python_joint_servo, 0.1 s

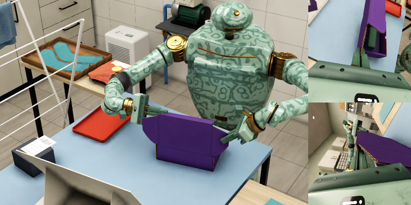R joints 78 39 -52 77 -54 79 -30, 580 -106 201, -7 100 -1, 43 2 -90, 3. L joints 112 42 -92 76 -68 82 -81, 601 137 164, 3 -73 -68, -100 -5 1, 3. Torso joints 245. Base. Camera 1925 470 1186, -77 -35 -54, -40 92 -2
right.servo_j([1.358, 0.686, -0.906, 1.347, -0.947, 1.388, -0.525])
right.gripper.move(0.003)
left.servo_j([1.957, 0.726, -1.599, 1.321, -1.191, 1.433, -1.420])
left.gripper.move(0.003)
torso.move(0.245)
base.move(0.000, 0.000, 0.000)

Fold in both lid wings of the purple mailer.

right.servo_j([1.340, 0.660, -0.879, 1.317, -0.997, 1.412, -0.784])
right.gripper.move(0.004)
left.servo_j([1.957, 0.724, -1.599, 1.319, -1.190, 1.435, -1.422])
left.gripper.move(0.004)
